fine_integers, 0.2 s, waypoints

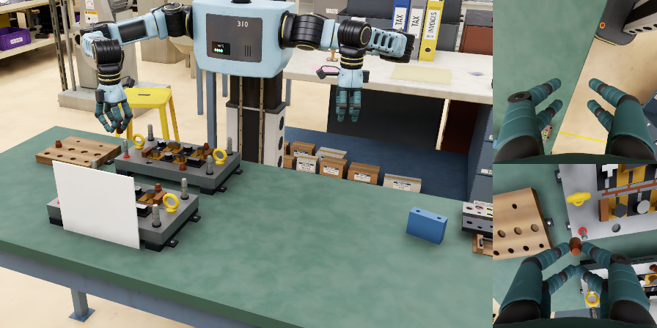R 507 -210 152, 0 -1 -100, 16 99 -1, 14, tips 19 -14 131, 19 16 131, -19 6 128, -19 -5 128. L 308 422 219, 0 1 -100, -95 -30 0, 38, tips 19 27 131, 19 -27 131, -19 -27 131, -19 28 131. Base. Camera 1655 651 717, -84 -33 -44, -37 93 1
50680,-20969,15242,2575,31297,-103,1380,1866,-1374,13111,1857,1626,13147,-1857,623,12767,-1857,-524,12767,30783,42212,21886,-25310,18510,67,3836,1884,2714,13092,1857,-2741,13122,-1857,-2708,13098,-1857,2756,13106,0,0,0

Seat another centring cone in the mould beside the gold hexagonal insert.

51401,-13526,13660,1002,31378,20,0,1866,5,12539,1857,-611,12155,-1857,-424,12249,-1857,487,12279,30782,42262,21852,-25319,18516,54,3858,1884,2718,13088,1857,-2764,13065,-1857,-2663,13119,-1857,2743,13120,7,-1,3
